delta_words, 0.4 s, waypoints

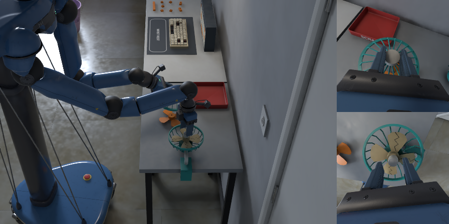R 98 1359 1388, 0 100 0, 41 0 -91, 45. L 49 1363 1655, 81 55 17, 20 1 -98, 33. Camera 2251, 1 67 74, 100 -1 0

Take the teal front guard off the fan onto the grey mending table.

R left 1 near 1 tipaway 0 L left 18 down 34 away 92 ccw 11 close 33
